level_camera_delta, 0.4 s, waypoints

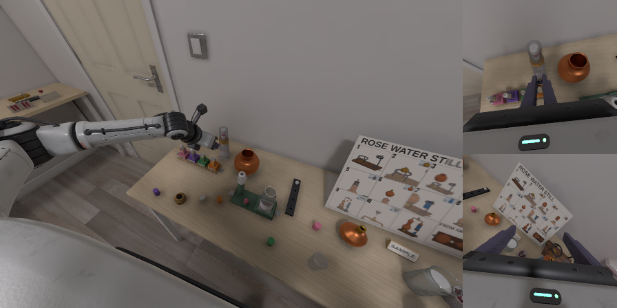R 573 284 -2, 27 55 79, 91 -41 -2, 128. L -73 447 491, 30 78 55, 88 0 -48, 13. Base. Head 20 46. Camera 1340, 0 72 70, 100 0 0

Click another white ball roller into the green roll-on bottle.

L439523524500493500487 B500500500
